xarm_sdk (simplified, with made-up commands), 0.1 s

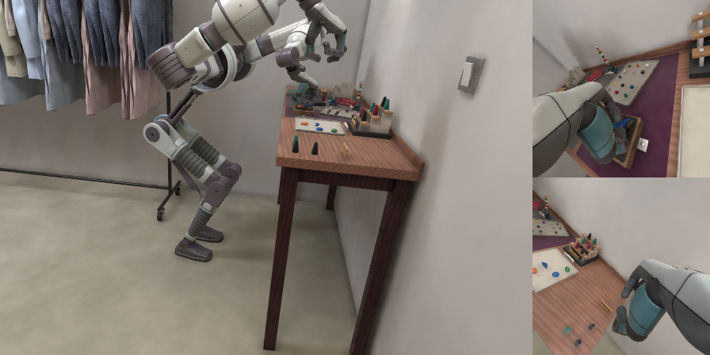R 612 -582 1171, 1 1 -100, 91 42 1, 8, tips 24 37 133, 26 78 135, 9 54 92. L 532 -21 922, 6 1 -100, -63 -77 -5, 3, tips 24 -41 133, 27 -74 136, 9 -55 81. Camera 674 -1745 1270, -16 91 -39, 97 21 9
right.set_servo_cartesian([612.3, -582.2, 1170.6, 179.5, -0.1, 115.0])
right.set_gripper_position(60)
right.move_thumb(24.4, 37.5, 133.3)
right.move_index(26.2, 78.5, 134.9)
right.move_middle(8.8, 53.9, 92.4)
left.set_servo_cartesian([531.7, -21.2, 921.5, -177.4, -2.3, -39.5])
left.set_gripper_position(21)
left.move_thumb(24.3, -41.1, 133.0)
left.move_index(26.9, -74.0, 135.8)
left.move_middle(8.7, -54.7, 81.5)

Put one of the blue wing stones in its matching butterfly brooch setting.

right.set_servo_cartesian([612.1, -582.3, 1170.7, 179.5, -0.1, 115.0])
right.set_gripper_position(63)
right.move_thumb(24.3, 36.8, 134.0)
right.move_index(26.1, 78.5, 134.9)
right.move_middle(8.8, 54.0, 92.5)
left.set_servo_cartesian([531.8, -20.8, 918.0, -177.6, -2.5, -39.5])
left.set_gripper_position(0)
left.move_thumb(25.0, -45.2, 131.2)
left.move_index(27.3, -70.3, 133.6)
left.move_middle(8.7, -54.3, 82.0)
